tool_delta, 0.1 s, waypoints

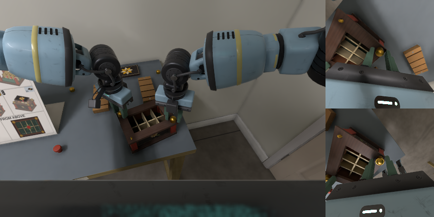R 37 445 334, 0 100 -1, 96 0 -27, 31. L -153 446 359, -1 100 0, -83 -1 56, 31. Base. Head 0 50. Camera 541, 0 77 64, 100 0 0

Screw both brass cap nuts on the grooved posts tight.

R500499501501500440500 L500500501500501441500 B500500500 E501500
